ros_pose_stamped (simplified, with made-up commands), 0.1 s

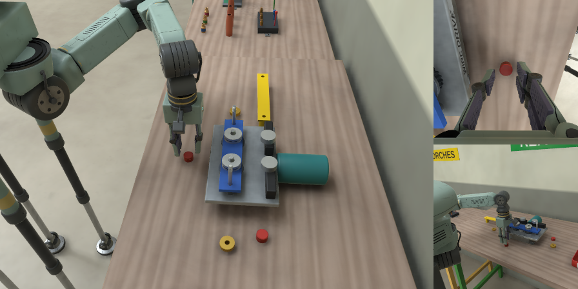R 584 -37 48, 0 0 -100, -100 0 0, 37. Base. Camera 708 -646 670, -6 70 -71, 100 7 -1
pose: {position: {x: 0.5836, y: -0.0366, z: 0.0481}, orientation: {x: 0.706, y: -0.708, z: 0.000, w: 0.000}}
gripper: {position: 0.0368}
base: {forward: 0.0000, left: 0.0000, turn_left: 0.000}

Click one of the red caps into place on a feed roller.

pose: {position: {x: 0.5836, y: -0.0366, z: 0.0431}, orientation: {x: 0.706, y: -0.708, z: -0.001, w: 0.001}}
base: {forward: 0.0000, left: 0.0002, turn_left: 0.000}
